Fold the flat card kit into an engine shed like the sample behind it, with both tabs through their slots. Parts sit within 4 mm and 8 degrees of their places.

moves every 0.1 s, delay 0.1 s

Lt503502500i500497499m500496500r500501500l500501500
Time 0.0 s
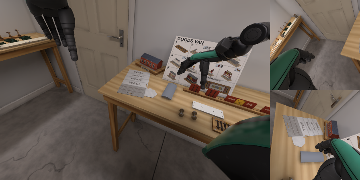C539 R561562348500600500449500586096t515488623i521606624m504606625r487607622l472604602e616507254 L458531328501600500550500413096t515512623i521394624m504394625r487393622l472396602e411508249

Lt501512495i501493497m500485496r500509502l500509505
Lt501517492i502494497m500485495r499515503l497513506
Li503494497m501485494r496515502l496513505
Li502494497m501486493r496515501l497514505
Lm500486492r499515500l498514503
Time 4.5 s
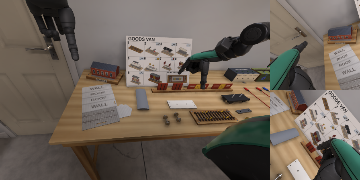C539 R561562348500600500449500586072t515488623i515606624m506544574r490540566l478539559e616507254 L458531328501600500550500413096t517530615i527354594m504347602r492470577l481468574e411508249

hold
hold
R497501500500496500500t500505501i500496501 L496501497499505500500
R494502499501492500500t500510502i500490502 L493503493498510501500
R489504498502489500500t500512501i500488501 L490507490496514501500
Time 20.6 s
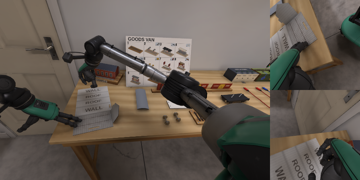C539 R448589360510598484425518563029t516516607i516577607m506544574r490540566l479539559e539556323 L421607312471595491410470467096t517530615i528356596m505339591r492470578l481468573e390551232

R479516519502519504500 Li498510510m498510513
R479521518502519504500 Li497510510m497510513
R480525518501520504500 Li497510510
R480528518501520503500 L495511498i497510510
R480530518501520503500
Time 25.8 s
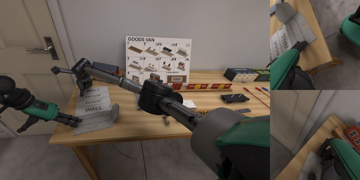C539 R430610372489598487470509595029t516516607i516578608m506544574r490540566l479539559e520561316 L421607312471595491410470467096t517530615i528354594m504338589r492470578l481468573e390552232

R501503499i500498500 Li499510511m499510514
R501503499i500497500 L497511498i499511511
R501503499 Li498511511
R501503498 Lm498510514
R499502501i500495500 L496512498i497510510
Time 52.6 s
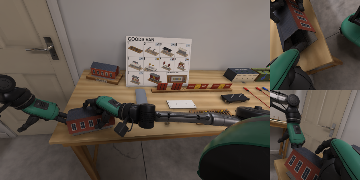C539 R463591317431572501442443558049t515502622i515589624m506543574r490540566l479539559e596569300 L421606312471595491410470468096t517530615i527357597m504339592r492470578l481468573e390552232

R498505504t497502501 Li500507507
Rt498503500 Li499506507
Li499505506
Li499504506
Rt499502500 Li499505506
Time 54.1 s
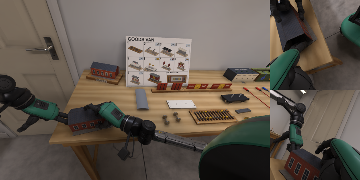C539 R463594318421556525453419535046t513505623i515589624m506543574r490541567l479539559e595589280 L421606312471595491410470468096t517530615i527356596m504339591r492470578l481468573e390552232

R498506503506500502500r500499500 Li499509509
R498506504504500501500 Li499508508m499510513
R498505504502500501500 Li500509508m500510513
R498505504502500501500r500499499
R498506504 Lm501510513
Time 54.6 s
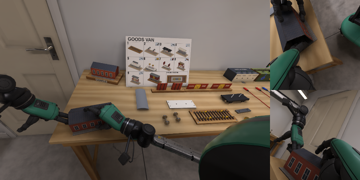C539 R463595318420552529455415528047t514504623i515589624m506543574r490540567l479539559e592595271 L421606312471595491410470467096t517530615i526357597m504339591r492470578l481468573e390552232

R498507504 Li501506507
R497507504t496501500r501499499 Li501504505m502510513
R498501503
R498500504 Li501504505
Rr500499500
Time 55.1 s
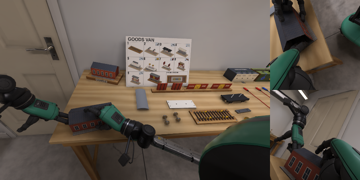C539 R463596318420552530455415527047t513504623i515589624m506543574r491540565l479539559e592596270 L421606312471595491411470467096t517530615i527356596m505339591r492470578l481468573e390552232

Rt497502500 Li500505506
Rr500500501 Li499506507m500510513
Rt497503500 Li498507507m499510513
R498501504498500500500 L497512498496500506500i498505506
R498500505491500497500r499500501 L498513498498500500500i498504504m499510513
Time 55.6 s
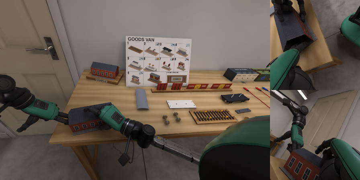C539 R463595318420552529456415528048t513503623i515589624m506543574r491540565l479539559e592596269 L421606312471595491410470467096t517530615i527356597m504339591r492470578l481468573e390552232

R498499505485500495500 L498513498500500495500i499503503m500510513
R499499504484500495500t499502500 L499511499501500494500i501500499m501511513
R500500502487500496500t502500500 L499507499501500495500i502500499m503511513
Rt503499500 L499501498500500497500i502499498m504510512
R500500501r500500501 L497497498499501499500i501499499m505508510
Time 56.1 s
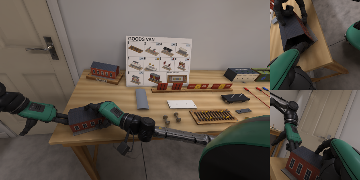C539 R463595318424562516450427546045t512506623i515589624m506543574r490540566l479539559e596584286 L422609311486599495407485466096t517530615i527357597m504345599r492470578l481468573e389555228

R500496500 L489494496499501501500i500499500m504507508
R502492500499500500500t501499499i499500500 L481492494i499500501m502506506
R505488499498500499500 L473488492m498502503
R508486498496499498500t502499500 L469485491m496496496
R511485500494498497500r500500499 L467482490m497495494
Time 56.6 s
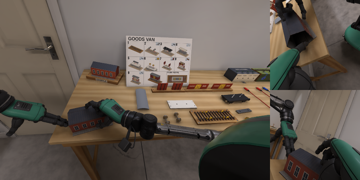C539 R465592318424564515449428548047t514505623i515589624m506543574r490540567l479539559e598580289 L413604308486599495407485467096t517530615i527356597m507351608r492470578l481468573e387554224

R512484503492498496500 L469481490m499495494e494488490
R512482508490497495500 L472481491m500495494
R513480512490497495500 L476481493m500495494
R513479515490497495500 L480481494m500496495
R512480516489498495500 L484481495
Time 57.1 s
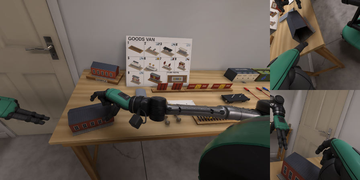C539 R471583321430571500441441555047t515504623i514589624m506543574r490540566l479539559e604559297 L398594304485599495407485467096t517530615i527356597m505346602r492470578l481468573e385549219

R511481517489498495500 L487483496
R510483517490498496500 L490485497
R509483517491498497500 L492487497m500501501
R508485515492498497500 L494488498
R505490508495499498500 L496492499m500501501
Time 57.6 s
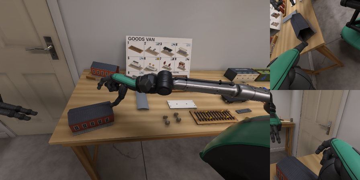C539 R477574329436575485434456562047t515504623i514589624m506543574r490540566l479539559e606545299 L392586302485599495407484467096t517530615i527356597m505345600r492470578l481468573e384546218

R502496502 Lm500502502
hold
hold
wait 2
R500499498
R500499497
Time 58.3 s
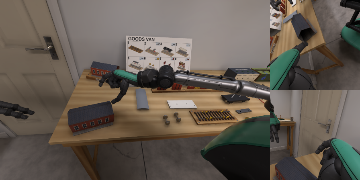C539 R478572330437576482433459562047t515504623i514589624m506543574r490540566l479539559e606544299 L391585302485599495407484467096t517530615i527356597m505347602r492470578l481468573e384545219

hold
hold
hold
hold
hold
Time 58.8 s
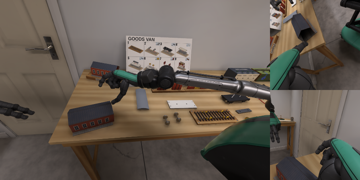C539 R478572330437576482433459562047t515504623i514589624m506543574r490540566l479539559e606544299 L391585302485599495407484467096t517530615i527356597m505347602r492470578l481468573e384545219

hold
hold
hold
hold
hold
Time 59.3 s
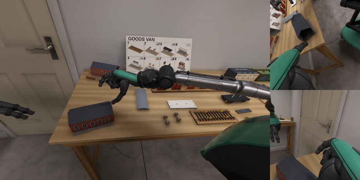C539 R478572330437576482433459562047t515504623i514589624m506543574r490540566l479539559e606544299 L391585302485599495407484467096t517530615i527356597m505347602r492470578l481468573e384545219

done
